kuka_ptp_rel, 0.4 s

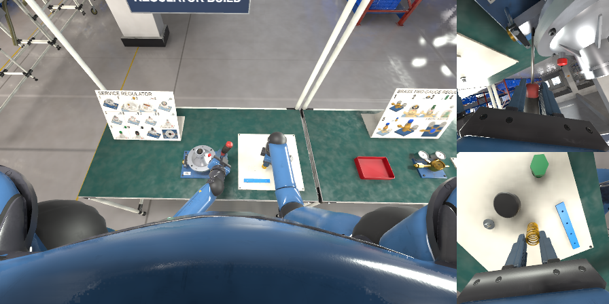R joints -2 7 81 0 -88 -70, 476 -200 75, 0 0 -100, -95 30 0, 28. L joints -38 -14 95 -53 -36 29, 479 40 150, 88 -8 -47, 35 79 51, 28. Torso joints 845. Base. Camera 93 0 942, 45 1 -89, 2 -100 0

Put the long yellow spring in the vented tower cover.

R: PTP_REL {A1 0.41, A2 -2.10, A3 9.31, A4 1.17, A5 -4.93, A6 -0.36}
R: GRIP(0.0)
L: PTP_REL {A1 -0.04, A2 -0.06, A3 0.06, A4 -0.07, A5 -0.02, A6 0.07}
L: GRIP(0.0)
